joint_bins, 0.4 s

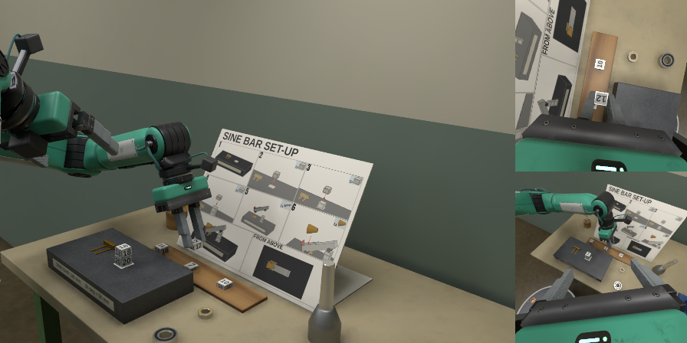R joints 68 40 -36 138 -101 86 14, 450 -78 1147, 43 64 -63, 90 -38 22, 110. L joints 64 32 -60 99 -112 87 3, 639 95 910, 20 -29 -94, -82 -57 0, 23. Torso joints 588. Base. Camera 555 -829 1343, 22 93 -30, 98 -22 2

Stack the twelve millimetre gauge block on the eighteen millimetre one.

128 128 128 128 128 128 128 255 127 145 134 184 138 145 164 30 128 128 128 128
